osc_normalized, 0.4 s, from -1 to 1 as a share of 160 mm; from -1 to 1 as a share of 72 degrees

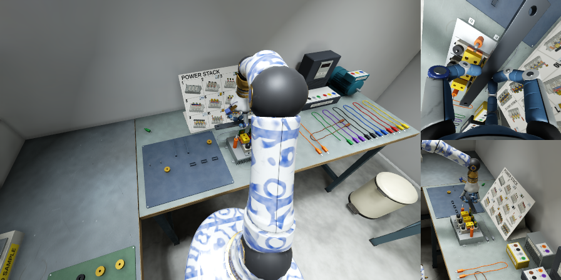R 545 -101 156, 0 2 -100, 99 10 0, 17, tips 0 -26 134, 6 9 130, -9 9 129. Base. Camera 17 135 690, 64 -13 -76, -20 -98 0

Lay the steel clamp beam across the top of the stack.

[-0.161, -0.407, 0.021, -0.004, -0.002, 0.007, 0.97, 0.000, 0.000, 0.000, 0.000, 0.000, 0.000, 0.000, 0.000, 0.000, 0.000, 0.000, 0.000]
